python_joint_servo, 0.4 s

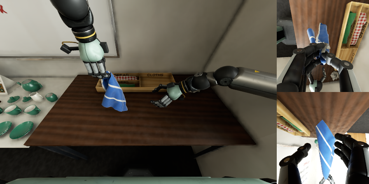R joints 107 66 -109 125 -34 18 -22, 483 -97 214, 15 76 -63, -99 7 -15, 60, tips 0 -40 145, 23 38 146, 0 38 147, -23 37 147. L joints 153 30 -119 112 -74 41 -15, 475 154 384, 17 -1 -98, 98 -1 17, 1, tips 0 5 142, 23 -4 144, 0 -13 147, -23 -5 144. Torso joints 688. Base. Head 0 46. Camera 134 -2 616, 70 0 -72, 0 -100 0
right.servo_j([1.862, 1.152, -1.894, 2.179, -0.585, 0.318, -0.384])
right.gripper.move(0.060)
right.move_thumb(0.000, -0.040, 0.145)
right.move_index(0.023, 0.038, 0.146)
right.move_middle(0.000, 0.038, 0.147)
right.move_ring(-0.023, 0.037, 0.147)
left.servo_j([2.666, 0.529, -2.081, 1.950, -1.288, 0.718, -0.259])
left.gripper.move(0.001)
left.move_thumb(0.000, 0.005, 0.142)
left.move_index(0.023, -0.004, 0.144)
left.move_middle(0.000, -0.013, 0.147)
left.move_ring(-0.023, -0.005, 0.144)
torso.move(0.688)
base.move(0.000, 0.000, 0.000)
head.move(0.000, 0.799)

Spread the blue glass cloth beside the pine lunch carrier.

right.servo_j([1.861, 1.152, -1.895, 2.178, -0.585, 0.319, -0.384])
right.move_thumb(0.000, -0.041, 0.145)
left.servo_j([2.665, 0.529, -2.082, 1.949, -1.287, 0.717, -0.260])
left.gripper.move(0.000)
left.move_thumb(0.000, -0.003, 0.138)
left.move_index(0.023, -0.003, 0.143)
left.move_middle(0.000, -0.003, 0.144)
left.move_ring(-0.023, -0.003, 0.143)
